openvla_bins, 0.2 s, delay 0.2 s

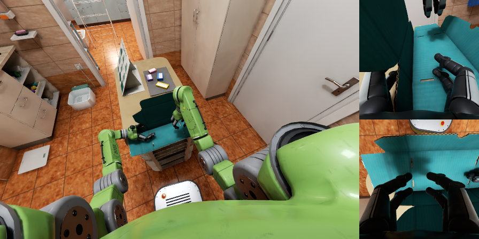R 4 28 759, -5 56 82, -93 28 -25, 28, tips 18 -21 147, 18 23 147, -18 22 147, -18 -22 147. L -190 69 804, 88 -11 47, 32 87 -38, 60, tips 18 38 147, 18 -38 147, -18 -39 147, -18 39 146. Base. Head -14 57. Camera 1606, 0 -55 -84

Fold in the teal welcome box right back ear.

153 103 152 124 120 133 28 128 126 129 128 128 130 128 129 130 128 127 130 128 128 128 128 128 128 113 128 128 128 128 128 128 128 128 128 128 127 128 128 128 128 128 128
